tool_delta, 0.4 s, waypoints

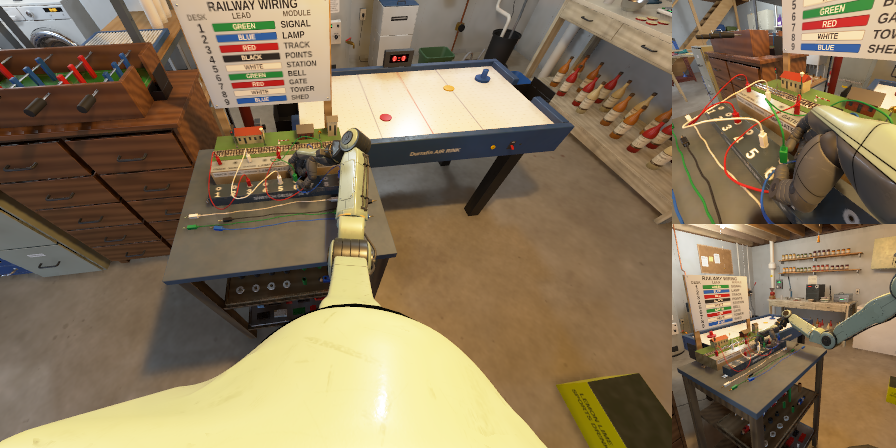R -140 627 629, -50 81 -31, -56 -3 83, 12, tips 23 35 129, 23 79 130, 8 52 89, -13 48 78. Base. Camera 668, 0 81 58, 100 0 0

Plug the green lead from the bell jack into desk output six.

R501502480496497507501t500499500i500499500m500500501r500501505 B500500500
